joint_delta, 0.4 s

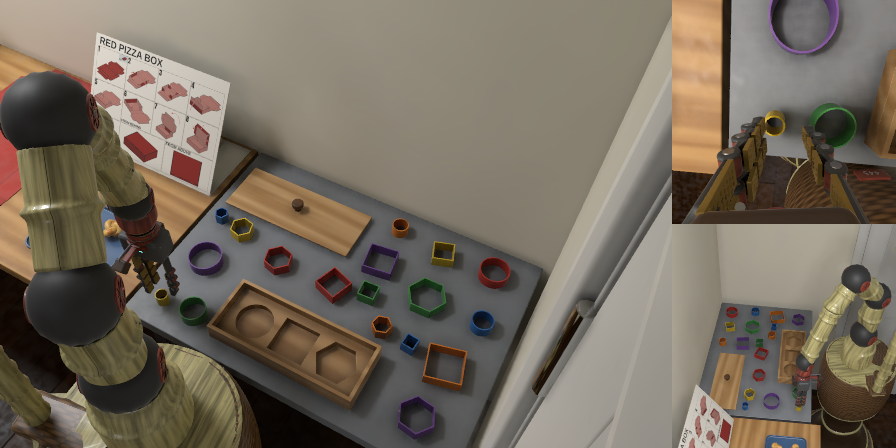R joints -29 -4 40 121 0 23 30, 332 168 76, -1 -1 -100, 0 -100 1, 42. Torso joints 264. Base. Camera -272 -452 1253, 59 21 -78, 34 -94 0

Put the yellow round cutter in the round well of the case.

R499502505498501489501500 B500500500
